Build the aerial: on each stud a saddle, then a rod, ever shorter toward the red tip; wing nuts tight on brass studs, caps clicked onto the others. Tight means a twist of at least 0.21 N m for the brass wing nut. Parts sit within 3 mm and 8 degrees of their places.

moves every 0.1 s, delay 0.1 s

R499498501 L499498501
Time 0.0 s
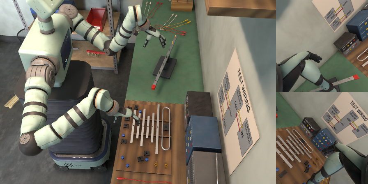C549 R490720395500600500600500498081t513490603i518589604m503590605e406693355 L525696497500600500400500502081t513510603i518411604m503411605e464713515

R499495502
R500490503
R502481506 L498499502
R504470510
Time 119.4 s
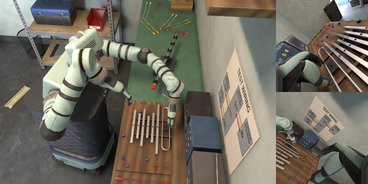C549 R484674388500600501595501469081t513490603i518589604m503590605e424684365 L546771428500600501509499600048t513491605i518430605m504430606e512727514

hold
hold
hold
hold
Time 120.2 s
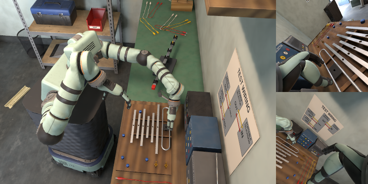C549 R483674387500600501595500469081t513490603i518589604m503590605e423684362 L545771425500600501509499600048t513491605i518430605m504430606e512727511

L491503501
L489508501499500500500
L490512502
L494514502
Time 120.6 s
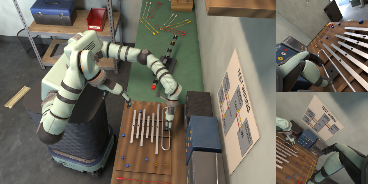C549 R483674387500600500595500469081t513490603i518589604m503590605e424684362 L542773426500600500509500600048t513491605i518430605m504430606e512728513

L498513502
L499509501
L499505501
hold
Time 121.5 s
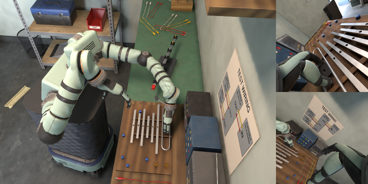C549 R483674387500600500595500469081t513490603i518589604m503590605e424684362 L541780426500600500509500600044t513488605i517432606m504432606e512732514

L499499502t500496500i500506500m500506500
Lt500499500i500501500m500501500
Lt501489498i500505499m500502499
Lt501480495i500511497m500505498
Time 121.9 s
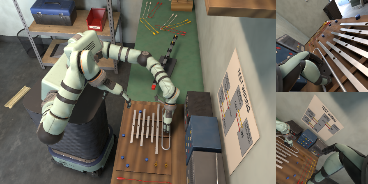C549 R483674387500600500595500469081t513490603i518589604m503590605e424684362 L541780426500600500509500600036t513485605i518436605m504436606e512732514

Lt502474492i500515496m500508497
L499498501t502476493
Lt502476493i499517496m500510497
hold
Lm500510498
hold
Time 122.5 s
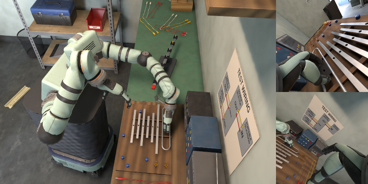C549 R483674387500600500595500469081t513490603i518589604m503590605e424684362 L541780426500600500509500600034t513484604i517437605m504437605e512732514

hold
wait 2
L499498500
hold
L498498501
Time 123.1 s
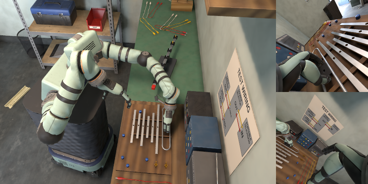C549 R483674387500600500595500469081t513490603i518589604m503590605e424684362 L541780426500600500509500600034t513484604i517437605m503437605e512732514

hold
hold
L499495503
L500490507500499500500
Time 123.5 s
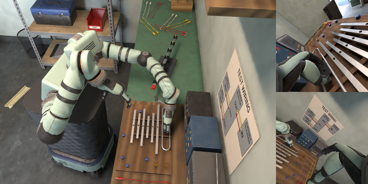C549 R483674387500600500595500469081t513490603i518589604m503590605e424684362 L541780426500600500509500600034t513484604i517437605m503437605e512732514

L501482516500497500500
L502476527500494500500
L504472537500492500500e504481537
L505471543500491500500t501475493e501479542
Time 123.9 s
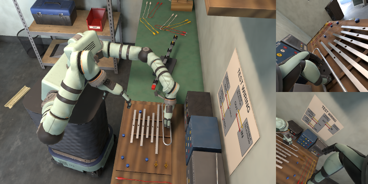C549 R483674387500600500595500469081t513490603i518589604m503590605e424684362 L542774432500600500504500600034t513484604i517437605m503437605e514728522

L505471546500490500500
L505472547500490501500
L505474547500489501500
L506475548500489501500
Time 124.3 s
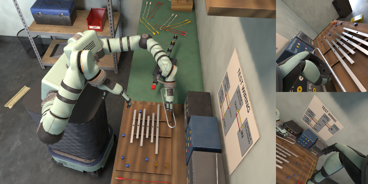C549 R483674387500600500595500469081t513490603i518589604m503590605e423684362 L544762451501600499490501599034t513484605i517437605m503437605e513719542

L506480550500489501500
L506485552500489500500
L507491553501488500500e483491536
L507496553501488501500e480493536
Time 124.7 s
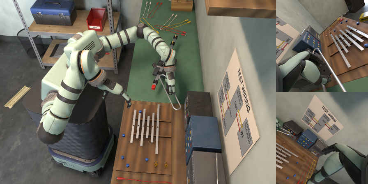C549 R483674387500600500595500469081t513490603i518589604m503590605e424684362 L548754473501600498473502596034t513484605i517437605m503437605e508714561

L506499553500488501500e479497534
L506499553500488500500e478498532
L506498553501488500500e478497527
L506498553501488501500
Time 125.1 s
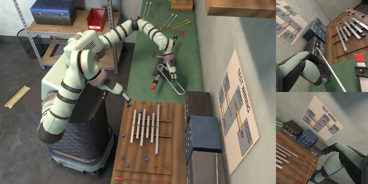C549 R483674387500600500595500469081t513490603i518589604m503590605e424684362 L551753496501600498456502590034t513484605i517437605m503437605e498711577

L506499552500489500500
L506499552500489500500
L506498552500488500500
L506498551501488500500
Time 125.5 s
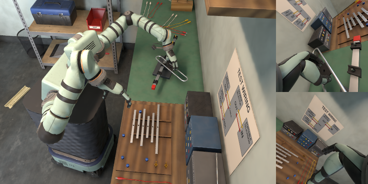C549 R483674388500600500595500469081t513490603i518589604m503590605e424684362 L555753522501600498439502579034t513484605i517437605m503437605e484710590

L506498551501488500500
L506498552500488500500
L506499552500488500500
L506498552501488500500
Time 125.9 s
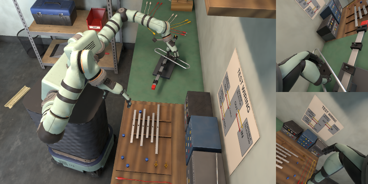C549 R483674388500600500595500469081t513490603i518589604m503590605e424684362 L558753542501600498427502568034t513484605i517437605m503437605e476709595

L506498551501488500500
L506498551500488500500
L506498551500488500500
L506498551501488500500
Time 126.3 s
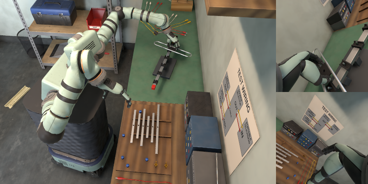C549 R483674388500600500595500469081t513490603i518589604m503590605e424684362 L561753565501600498416502553034t513484605i517437605m503437605e471707598

L505498546501489499500
L504499538501491499500
L502499527501494500500
L501499516501496500500
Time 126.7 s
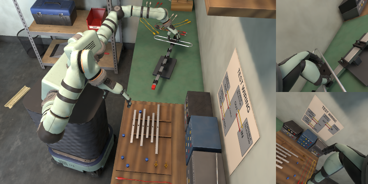C549 R483674388500600500595500469081t513490603i518589604m503590605e424684362 L564753586502600499408502539034t513484605i517437605m503437605e469707598

L500499507
hold
hold
hold
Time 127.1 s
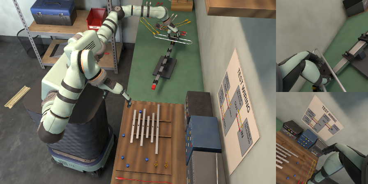C549 R483674388500600500595500469081t513490603i518589604m503590605e424684362 L565754590501600499407502536034t513484605i517437605m503437605e470708598

hold
hold
L499497497
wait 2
L499498499
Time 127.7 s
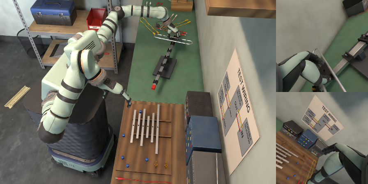C549 R483674388500600500595500469081t513490603i518589604m503590605e424684362 L565754590502600500407502536034t513484605i517437605m503437605e470708598

hold
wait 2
L499499499501500499500
L500500499502500499500
L500500499502500499500
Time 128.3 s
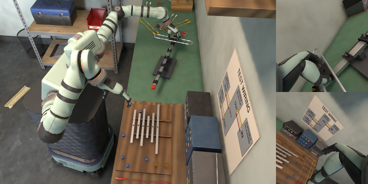C549 R483674388500600500595500469081t513490603i518589604m503590605e424684362 L565754589502600501407502536034t513484605i517437605m503437605e470708598

L500501499
L499502499
L498502499
L498503500
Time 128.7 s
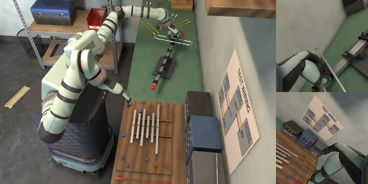C549 R483674388500600500595500469081t513490603i518589604m503590605e424684362 L565755589503600502407502536034t513484605i517437605m503437605e470708598

L499503500
L499503499
L499503499
L499503500
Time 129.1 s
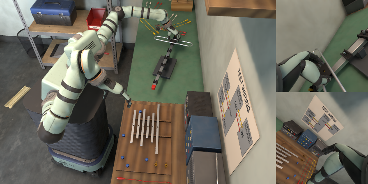C549 R483674388500600500595500469081t513490603i518589604m503590605e424684362 L565758589503600502407502536034t513484605i517437605m503437605e470708598

L499503500
L499503499
L498502499
L498502499
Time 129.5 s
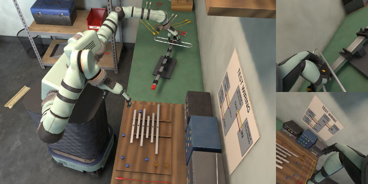C549 R483674388500600500595500469081t513490603i518589604m503590605e424684362 L565760589503600502407502536034t513484605i517437605m503437605e470708598

L499501500
hold
hold
hold
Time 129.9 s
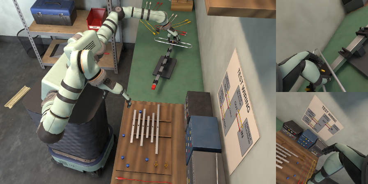C549 R483674388500600500595500469081t513490603i518589604m503590605e424684362 L565761589503600502407502536034t513484605i517437605m503437605e470708598

Lt500485496i500510498m500506498
Lt500497500i500502500m500501500
Lt500501500i500499500m500499500
Lt500501500i500498500m500498500
Lt500501500i500498500m500498500
Lt500502500i500498500m500497500
Lt500507500i500494500m500495500
L499497499t500505500i500495500m500496500
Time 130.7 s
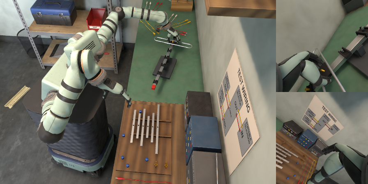C549 R483674388500600500595500469081t513490603i518589604m503590605e424684362 L565761589503600502407502536042t512487605i517434605m503433606e470708598

Li500498500m500498500
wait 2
Lt500499500
L498496499
L498492498
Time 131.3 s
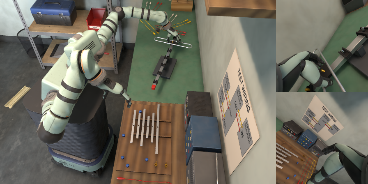C549 R483674388500600500595500469081t513490603i518589604m503590605e424684362 L565761589503600502407502536049t512491605i517430605m503430606e470708598

L497488493t500496500i500505500m500505500
L495486482500499500500t500491500i500510500m500510500
L493486471500498500500t500488500i500512500m500512500
L491489460500498500500t500499500i500501500m500501500
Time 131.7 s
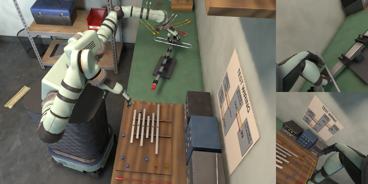C549 R483674388500600500595500469081t513490603i518589604m503590605e424684362 L564756584503600502406502535036t512485605i517437605m503437606e469707598

L490493452500498500500t501491498i500505499m500503499
L489496448499498500500t500497500i500504500m500504500
L488497447499498501500t500496500
L488498447499497501500t500496499i500503499m500502499
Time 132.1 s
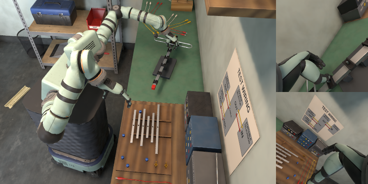C549 R483674388500600500595500469081t513490603i518589604m503590605e424684362 L559754560502600502405502531023t513478604i517444605m503443606e469706598

L488498447499497500500t500500501i501500500m500501500
L488499447499498500500t500500501e521504490
L488499447499498501500t500501500
L488497446499497501500
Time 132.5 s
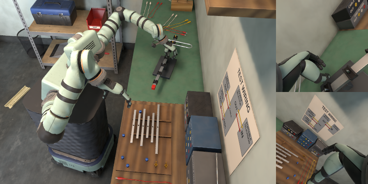C549 R483674388500600500595500469081t513490603i518589604m503590605e424684362 L555754540502600502404502528021t513478605i518444605m503444605e474708596

L488499447500497500500
L489499448500498500500
L489500447499498500500e533503472
L488504447499497500500
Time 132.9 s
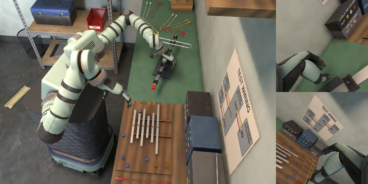C549 R483674388500600500595500469081t513490603i518589604m503590605e424684362 L550754516502600502403501524021t513477604i518444605m503444606e487710588

L488506448499497500500
L488508448499498501500
L488508448500498501500
L488508448500497500500
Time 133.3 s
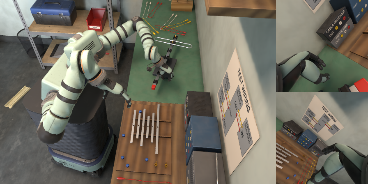C549 R483674387500600500595500469081t513490603i518589604m503590605e424684362 L545758493501600501402500520021t513478604i518444605m503444606e501711573

L488507449499497500500
L489507449499498500500
L489507449499498500500
L488507448499498499500
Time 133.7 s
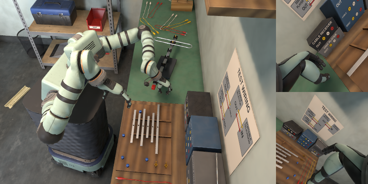C549 R483674387500600500595500469081t513490603i518589604m503590605e424684362 L540762470500600501401500516021t513478604i518444605m503444606e511713551

L488508449499497500500
L488508449499497500500
L489508451499498500500
L490507456499498499500
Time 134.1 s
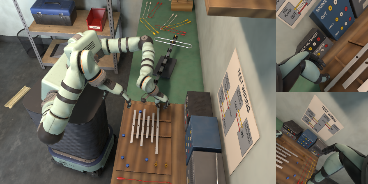C549 R483674387500600500595500469081t513490603i518589604m503590605e424684362 L535766447500600501401500512021t513478604i518444605m503444606e513714527

L491507464
L494507476499499500500
L497505487
hold
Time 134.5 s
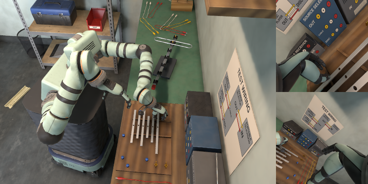C549 R483674387500600500595500469081t513490603i518589604m503590605e424684362 L532770432500600501400500509021t513478604i518444605m503444606e510717509

hold
hold
hold
hold
hold
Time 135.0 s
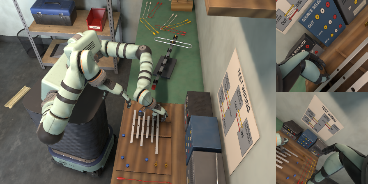C549 R483674387500600500595500469081t513490603i518589604m503590605e424684362 L532770432500600500400500509021t513478604i518444605m503444606e510717509

L499499503
hold
hold
hold
L499501502
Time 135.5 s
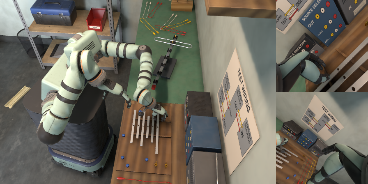C549 R483674387500600500595500469081t513490603i518589604m503590605e424684362 L532770432500600500400500509021t513478604i518444605m503444606e510717509

L499503502
L499508501
L499512501
L500514501
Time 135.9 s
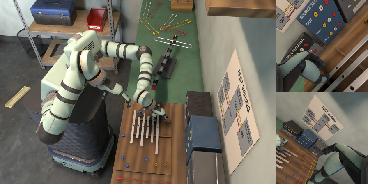C549 R483674387500600500595500469081t513490603i518589604m503590605e424684362 L532774432500600500400500509021t513478604i518444605m503444606e511719509

L499513501
L499508502
L499504502
L500502501
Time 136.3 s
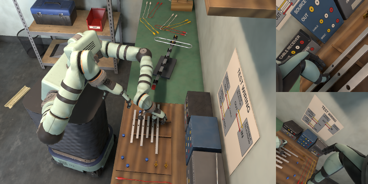C549 R483674387500600500595500469081t513490603i518589604m503590605e424684362 L532779432500600500400500509021t513478604i518444605m503444606e511722509

L499501501
L499500501
hold
hold
hold
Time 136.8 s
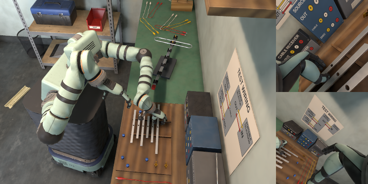C549 R483674387500600500595500469081t513490603i518589604m503590605e424684362 L532780432500600500400500509021t513478604i518444605m503444606e511723509

Lt500496501i500505500m500506500
hold
Lt500495500i500505500m500506500
Lt500494500i500505500m500506500
Lt500494500i500505500m500506500
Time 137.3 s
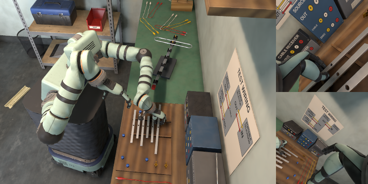C549 R483674387500600500595500469081t513490603i518589604m503590605e424684362 L532780432500600500400500509012t513474605i518449605m503450606e511723509

Lt500499500i500505500m500501499
Lt500496499i499501500m500503499
Lt501488496i499505498m500505498
Lt502480493i499510496m501508497
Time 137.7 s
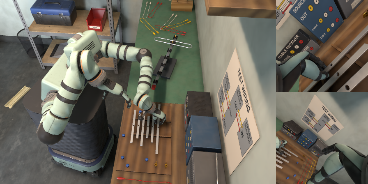C549 R483674387500600500595500469081t513490603i518589604m503590605e424684362 L532780432500600500400500509009t513473605i518452606m503452606e511723509

Lt502476490i499513494m501509495
Lt502478491
hold
Lm500509496
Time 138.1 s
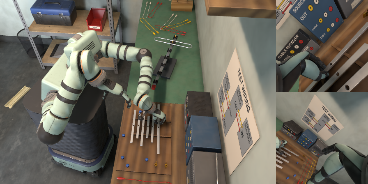C549 R483674387500600500595500469081t513490603i518589604m503590605e424684362 L532780432500600500400500509007t513471605i517452605m504452606e511723509

hold
hold
hold
L499494501
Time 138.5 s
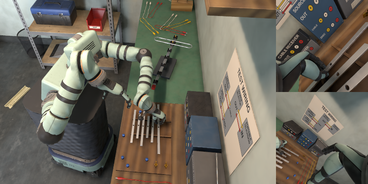C549 R483674387500600500595500469081t513490603i518589604m503590605e424684362 L532780432500600500400500509007t513471605i517452605m503452606e511723509

L499489502
L500482505
L501475509500499500500
L502471519500496500500
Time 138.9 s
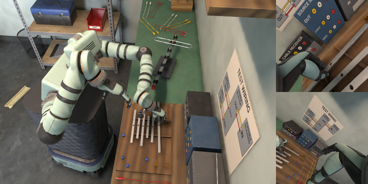C549 R483674387500600500595500469081t513490603i518589604m503590605e424684362 L532775433500600500400500509007t513471605i517452605m503452606e511720510

L504469529500494500500
L506469538500493500500
L507470544500491500500
L508473548500490500500
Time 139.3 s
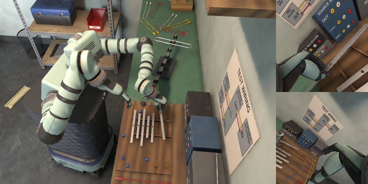C549 R483674387500600500595500469081t513490603i518589604m503590605e424684362 L535762447501600500400501500006t513471605i517452605m503452606e512711520

L508476549501490500500
L508481550501490500500t500479491
L508487552501490501500
L509492553501489501500
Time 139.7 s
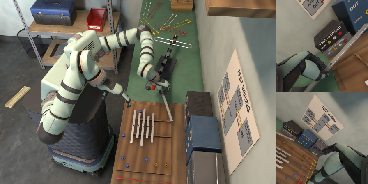C549 R483674387500600500595500469081t513490603i518589604m503590605e424684362 L538753468501600500401501485006t513471605i517452605m503452606e511703538

L509497554501489500500
L509499554501489500500
L509499554500489500500
L509499553500489500500
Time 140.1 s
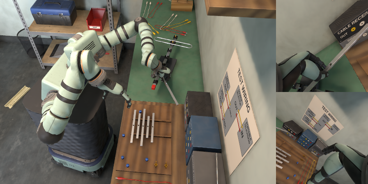C549 R483674387500600500595500469081t513490603i518589604m503590605e424684362 L543752491501600500405501470007t512471604i517452605m503452606e506702556

L508499553501489500500
L508498553501489500500
L509498553501489500500
L509499553501489500500
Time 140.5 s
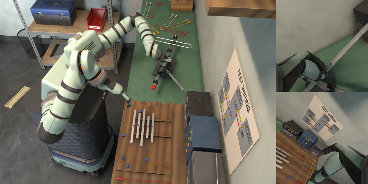C549 R483674387500600500595500469081t513490603i518589604m503590605e424684362 L547752514501600500411501454007t512471604i517452605m503452606e498703572

L508499553501489499500
L508498552501490499500
L508498551501490500500
L509498552501489500500
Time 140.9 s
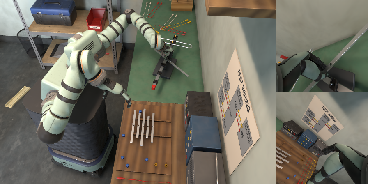C549 R483674388500600500595500469081t513490603i518589604m503590605e424684362 L552752538501600501419502441007t512471604i517452605m503452606e489705584

L508499552501489500500
L508499552500490499500
L508498551500490499500
L508497551501490499500
